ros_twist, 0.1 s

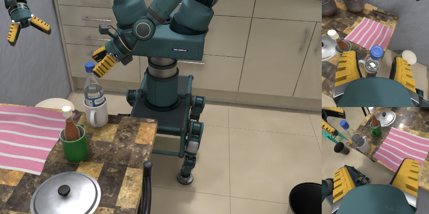R 438 -403 270, 52 52 -68, 62 -77 -11, 87. L 521 -146 239, 26 -76 -59, -95 -32 -1, 69. Camera 1387 191 780, -78 -11 -62, -15 99 1

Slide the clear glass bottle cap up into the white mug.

right_twist: {linear: {x: 0.000, y: 0.001, z: 0.000}, angular: {x: 0.00, y: 0.00, z: 0.00}}
right_gripper: {position: 0.087}
left_twist: {linear: {x: -0.042, y: 0.116, z: 0.142}, angular: {x: 0.00, y: 0.00, z: 0.00}}
left_gripper: {position: 0.068}
